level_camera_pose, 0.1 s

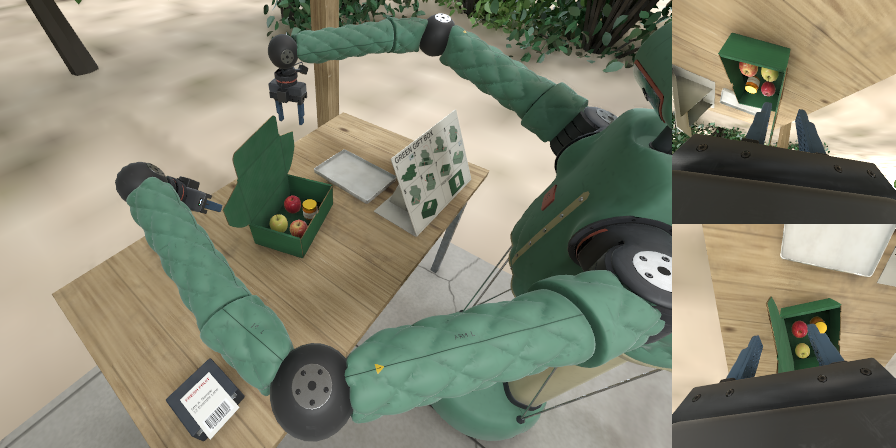R -157 530 958, -1 100 0, 94 1 -34, 64. L -336 562 574, 24 81 53, -93 3 37, 35. Base. Camera 843, -1 74 67, 100 1 0
R461633489499600500594501466064 L416641393524581553407503537035 B500500500

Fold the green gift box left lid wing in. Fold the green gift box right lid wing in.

R455633491498600500594502467061
